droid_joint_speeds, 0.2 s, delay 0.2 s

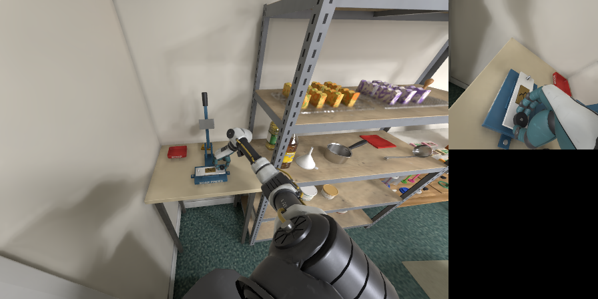R joints 28 44 72 70 -84 -57, 493 -467 59, -1 0 -100, 69 72 -1, 21, tips 16 28 124, 24 63 125, 6 65 125, -10 42 56, -22 42 51. Torso joints 393. Base. Head -44 38. Camera 59 -64 658, 56 -54 -62, -69 -72 1

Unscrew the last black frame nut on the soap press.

[0.32, -0.10, -0.47, -0.19, -0.23, -0.55, 0.94, -0.005, 0.001, 0.000, 0.000, 0.000, 0.000, 0.000, 0.000, 0.000, -0.001, 0.006, -0.005, 0.000, 0.000, 0.000, 0.000, 0.000, 0.000, 0.00, 0.00, 0.00]
